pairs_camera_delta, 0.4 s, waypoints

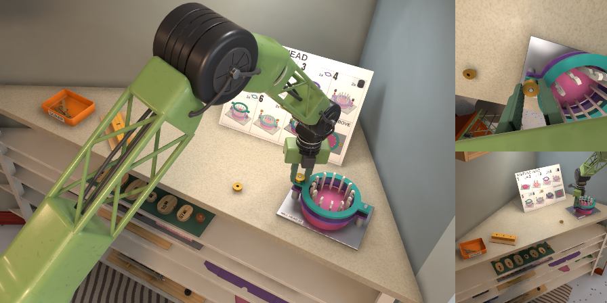R 197 79 1255, -6 71 70, 100 2 6, 27. Camera 1004, 5 -71 -70

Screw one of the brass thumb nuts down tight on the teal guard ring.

position x=+1 y=+0 z=-1 rotation rx=+0.0 ry=-0.3 rz=-0.3 grip=+15
